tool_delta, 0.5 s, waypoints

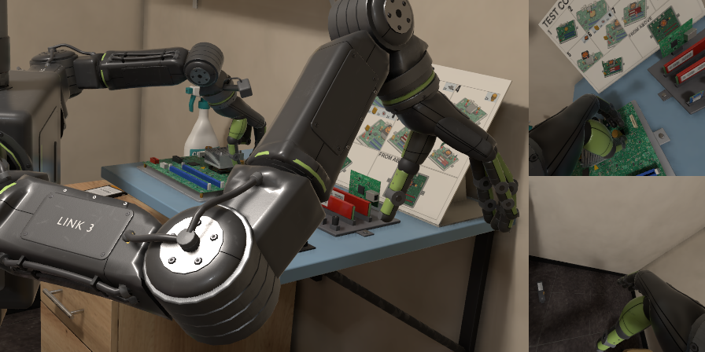R 208 260 786, 0 100 0, 99 0 12, 96, tips 15 -12 123, 21 106 124, 4 106 125, -13 107 122, -28 104 102. L -8 418 1505, -1 100 0, -76 -1 -65, 17, tips 15 -29 124, 23 -57 123, 6 -65 126, -10 -40 66, -22 -39 60. Base. Camera 1253, 2 28 96, 100 -7 0

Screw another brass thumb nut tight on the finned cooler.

R502500499500500500500 L490503501500500456503t500501500i501493502m500500499r500500500l501500500 B500500500
